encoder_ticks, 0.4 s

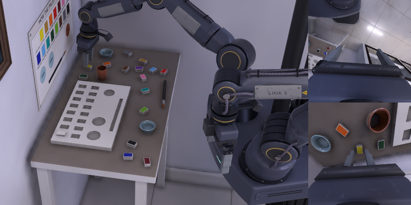R joints 38 53 1 50 -18 60 -2, 533 -585 39, 7 -4 -100, 49 87 0, 32. L joints -28 -17 -12 123 -23 80 22, 261 240 270, 0 0 -100, 0 100 0, 110. Torso joints 529. Base. Camera 643 1154 1209, -17 -76 -62, -98 20 3
2478,2653,2054,2619,1845,2733,2023,32,1729,1858,1907,3452,1784,2956,2297,110,529,0,0,2048

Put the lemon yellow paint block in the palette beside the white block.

2479,2662,2053,2619,1845,2725,2024,32,1729,1858,1907,3452,1784,2956,2297,110,529,0,0,2048
